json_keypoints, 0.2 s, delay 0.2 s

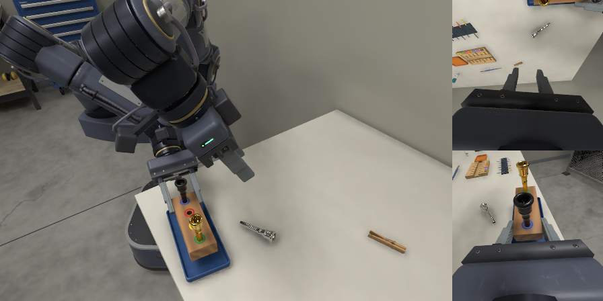R 508 208 64, 80 38 -47, 42 -91 -1, 56. L 605 336 270, -17 47 -86, -95 -30 2, 38. Camera 923 344 544, -78 -7 -62, -5 100 -5
{"right": {"points": [411.8, 162.5, 119.6, 491.8, 242.0, 63.8, 523.8, 173.5, 63.3]}, "left": {"points": [625.1, 279.4, 374.0, 577.6, 327.6, 270.8, 632.8, 344.9, 269.6]}}

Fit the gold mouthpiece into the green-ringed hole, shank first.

{"right": {"points": [410.8, 163.5, 112.9, 493.7, 238.0, 57.7, 521.2, 179.1, 57.7]}, "left": {"points": [625.0, 279.3, 374.1, 577.5, 327.5, 270.8, 632.8, 344.8, 269.7]}}
